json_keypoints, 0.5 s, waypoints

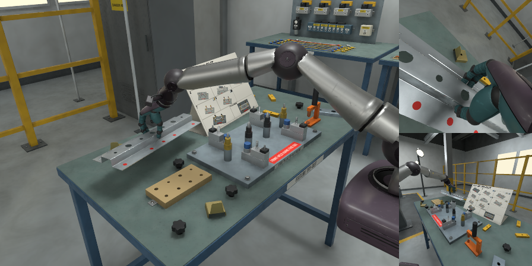R 791 222 96, 1 0 -100, 98 20 0, 39, tips 14 20 124, 23 74 126, 6 74 125, -10 43 56, -22 42 51. Base. Camera -51 794 591, 65 -62 -45, -70 -71 -4
{"arm": {"points": [790.3, 223.0, 216.3, 761.9, 216.4, 96.1, 819.9, 228.5, 96.4], "thumb": [13.6, 20.1, 123.9], "index": [23.2, 74.2, 125.6], "middle": [5.9, 74.5, 125.2], "ring": [-9.9, 42.7, 55.7], "little": [-21.7, 41.5, 51.2]}, "base": [0.0, 0.0, 0.000]}

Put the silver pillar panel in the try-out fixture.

{"arm": {"points": [712.3, 175.2, 282.4, 691.2, 170.9, 162.2, 735.4, 174.7, 162.5], "thumb": [15.9, 49.7, 114.3], "index": [21.8, 58.4, 122.0], "middle": [6.0, 59.5, 120.8], "ring": [-10.1, 42.6, 55.7], "little": [-21.1, 40.6, 52.0]}, "base": [0.1, 0.0, 0.000]}
